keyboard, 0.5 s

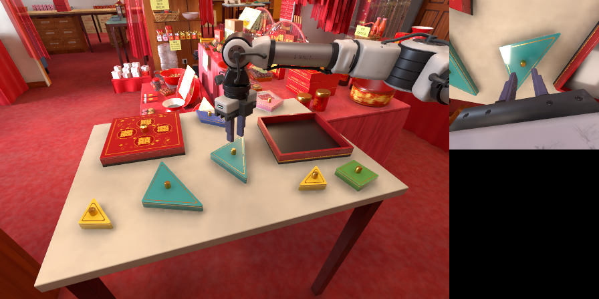R 27 344 520, 0 100 0, 72 0 70, 30. Base. Camera 441, -1 61 79, 100 1 0

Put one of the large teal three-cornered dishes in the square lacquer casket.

> a4 f27 w2 e1
